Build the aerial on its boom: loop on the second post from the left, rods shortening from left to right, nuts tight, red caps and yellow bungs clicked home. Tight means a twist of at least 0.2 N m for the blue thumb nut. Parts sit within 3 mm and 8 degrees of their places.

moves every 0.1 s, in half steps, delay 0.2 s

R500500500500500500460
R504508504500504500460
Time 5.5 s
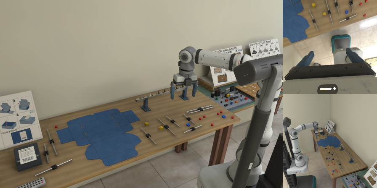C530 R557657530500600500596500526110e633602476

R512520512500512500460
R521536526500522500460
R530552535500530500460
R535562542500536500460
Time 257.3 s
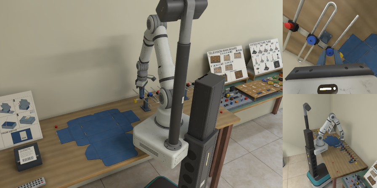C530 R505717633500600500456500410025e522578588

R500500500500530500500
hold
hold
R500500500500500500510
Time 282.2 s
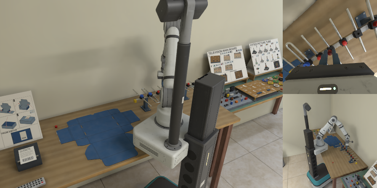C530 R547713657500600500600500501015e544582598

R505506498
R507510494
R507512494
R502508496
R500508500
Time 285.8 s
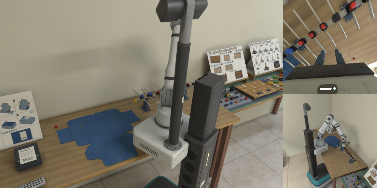C530 R568707640500600500600500503034e554574585

R584538429
R583546431499496497500
R582550433499496497500
R581554432
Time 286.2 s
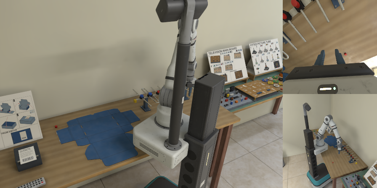C530 R585712625499600500600501506034e564574581

R576560436498498499500
R568566446498496499500
R546566462
R525560481
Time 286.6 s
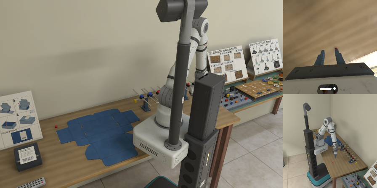C530 R602723611499600500600501508034e578580582

R510542494501500498500
R503526499
R500512500
R500508500
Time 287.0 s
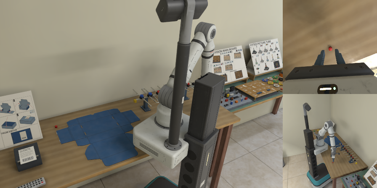C530 R608735606499600500600501509034e589588586

hold
hold
hold
R501516494
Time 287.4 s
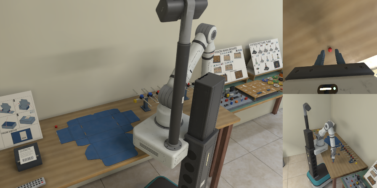C530 R608737606500600500600500509034e590589587

R502534490
R502542492
R501536498
R498522499
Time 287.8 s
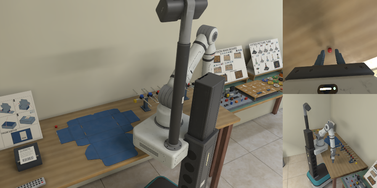C530 R609742605500600500600500509034e592592589

hold
hold
R500498500500500500473
hold
hold
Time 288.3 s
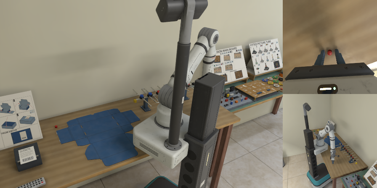C530 R609745605500600500600500509034e595596591

hold
R500500500
hold
hold
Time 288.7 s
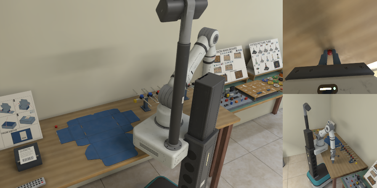C530 R609745605500600500600500509016e595596591

hold
R500478500
R497454505
R489428519
R479416536
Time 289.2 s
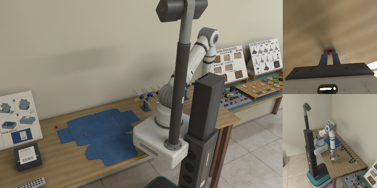C530 R609744605500600500600500509015e594595590

R467418560
R458428575500498500500
R455436583
R454438584
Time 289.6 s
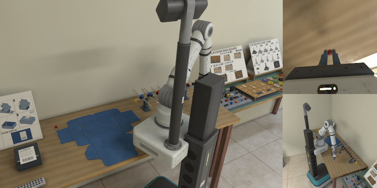C530 R605728612500600500600500509015e582583585

R453442586
R451446590501498503500
R449454593
R447462594500498500500
